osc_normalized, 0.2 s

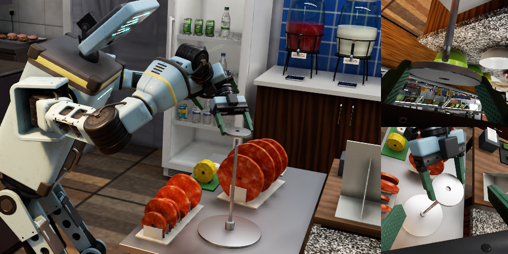R 560 -150 491, 34 66 -67, 87 4 49, 110. L 624 -76 369, 35 -69 -63, 89 45 0, 87. Base. Camera 641 -1656 869, -10 95 -30, 99 12 5

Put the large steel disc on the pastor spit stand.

[0.000, 0.000, 0.000, 0.000, 0.000, 0.000, -1.00, 0.012, -0.032, -0.039, 0.000, 0.000, 0.000, -0.40, 0.000, 0.000, 0.000]
